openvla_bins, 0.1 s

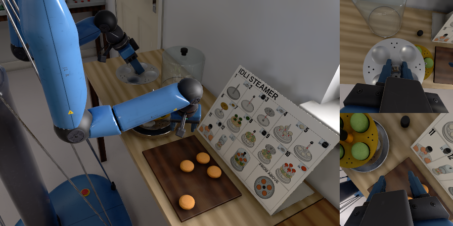R 45 48 971, -4 49 87, 100 6 2, 60. L -121 -175 1075, 41 57 71, 39 60 -70, 27. Base. Camera 744, 5 -78 -63

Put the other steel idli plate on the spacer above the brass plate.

141 141 123 124 130 130 162 139 135 116 127 130 129 49 128 128 128
